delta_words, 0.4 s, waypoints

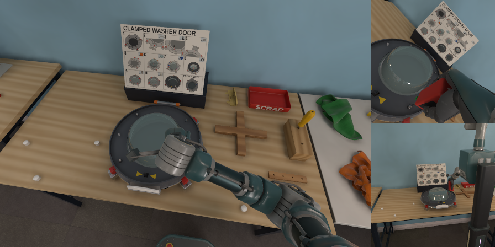R -39 564 279, 3 100 1, -7 -1 100, 36, tips 16 20 125, 21 71 125, 4 71 125, -12 65 121, -27 88 110. Base. Camera 1605, 0 82 57, 100 0 0

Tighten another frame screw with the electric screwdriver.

R right 1 down 5 near 1 cw 1 close 15t503530492i499482495m500490497r500500500l500501500
